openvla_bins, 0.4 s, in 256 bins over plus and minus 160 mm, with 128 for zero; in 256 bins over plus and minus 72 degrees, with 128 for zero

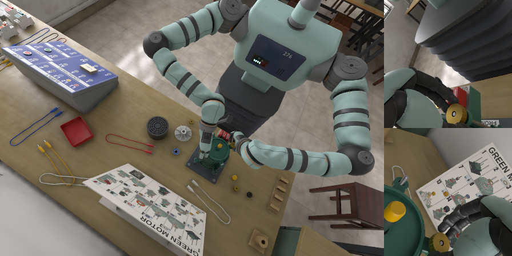R 43 91 734, -15 43 89, -16 88 -45, 26, tips 13 20 105, 20 59 105, 6 59 105. L 174 70 766, -15 44 89, 11 90 -43, 24, tips 13 -21 105, 20 -57 105, 5 -57 105. Base. Camera 1659, 15 -43 -89

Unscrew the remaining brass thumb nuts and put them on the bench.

128 127 128 128 128 128 58 128 133 128 128 123 128 128 124 128 129 128 128 128 128 129 57 128 124 128 128 130 128 128 132 128 128 128 128
